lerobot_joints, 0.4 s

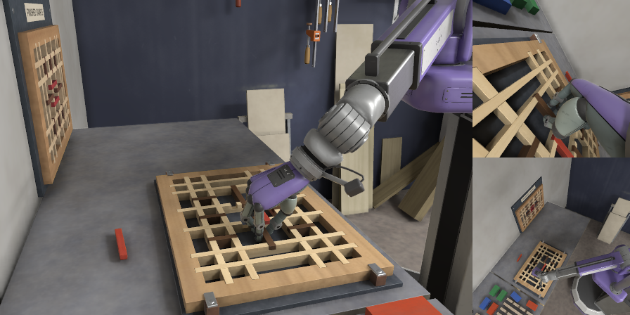R joints -57 73 135 -42 -53 47, 501 497 827, 15 -27 -95, 91 41 3, 6, tips 14 37 121, 23 59 122, 0 57 123, -8 29 64, -17 31 56. Torso joints 700. Base. Camera 519 1143 1202, 5 -94 -34, -100 -5 0
{"j1.pos": -56.5, "j2.pos": 73.0, "j3.pos": 135.1, "j4.pos": -42.4, "j5.pos": -53.3, "j6.pos": 46.6, "grip.pos": 6, "thumb_x.pos": 14.4, "thumb_y.pos": 37.5, "thumb_z.pos": 120.6, "index_x.pos": 23.1, "index_y.pos": 59.1, "index_z.pos": 122.2, "middle_x.pos": 0.3, "middle_y.pos": 57.3, "middle_z.pos": 122.8, "ring_x.pos": -7.6, "ring_y.pos": 28.9, "ring_z.pos": 64.1, "little_x.pos": -16.7, "little_y.pos": 31.2, "little_z.pos": 56.4, "t1.pos": 699.8, "forward.pos": 0.0, "left.pos": 0.0, "turn_left.pos": 0.0}

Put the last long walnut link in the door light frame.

{"j1.pos": -56.6, "j2.pos": 72.7, "j3.pos": 137.0, "j4.pos": -42.6, "j5.pos": -53.2, "j6.pos": 46.6, "grip.pos": 0, "thumb_x.pos": 20.4, "thumb_y.pos": 68.5, "thumb_z.pos": 103.6, "index_x.pos": 20.8, "index_y.pos": 43.9, "index_z.pos": 117.2, "middle_x.pos": 4.7, "middle_y.pos": 42.0, "middle_z.pos": 115.0, "ring_x.pos": -7.9, "ring_y.pos": 28.6, "ring_z.pos": 63.7, "little_x.pos": -16.6, "little_y.pos": 31.1, "little_z.pos": 57.3, "t1.pos": 699.9, "forward.pos": -0.1, "left.pos": 0.2, "turn_left.pos": 0.0}
